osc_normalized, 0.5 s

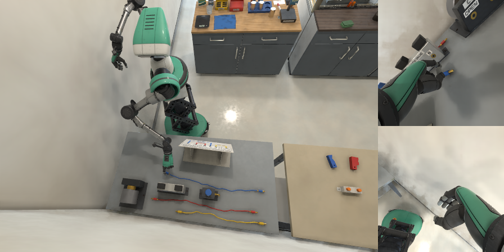R 292 -101 412, -25 14 -96, 95 -15 -27, 29, tips 15 25 124, 21 69 126, 4 69 125, -12 70 122, -28 72 109. L 151 606 37, -3 16 -99, -38 -91 -14, 0, tips 32 -78 94, 29 -109 122, 5 -40 64, -10 -37 58, -22 -38 55. Base. Camera -81 954 1355, 1 -43 -90, -97 22 -11

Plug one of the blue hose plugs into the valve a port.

[0.000, 0.000, 0.000, 0.000, 0.000, 0.000, 0.40, 0.000, 0.000, 0.000, 0.000, 0.000, 0.000, 0.000, 0.000, 0.000, 0.000, 0.000, 0.000, 0.000, 0.000, 0.000, 0.137, 0.132, 0.242, -0.242, -0.044, -0.182, 1.00, 0.000, 0.000, 0.000, -0.001, -0.004, -0.006, 0.000, 0.000, 0.000, 0.000, 0.000, 0.000, 0.000, 0.000, 0.000, 0.000, 0.000, 0.000]
